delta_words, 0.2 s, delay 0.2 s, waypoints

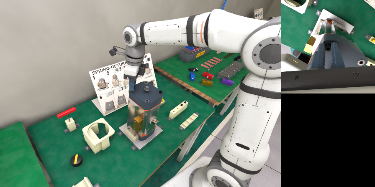R -1 409 520, 0 100 0, 24 0 97, 12. Base. Camera 1451, 5 65 76, 100 -8 0

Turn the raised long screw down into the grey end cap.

R right 0 cw 29 close 4
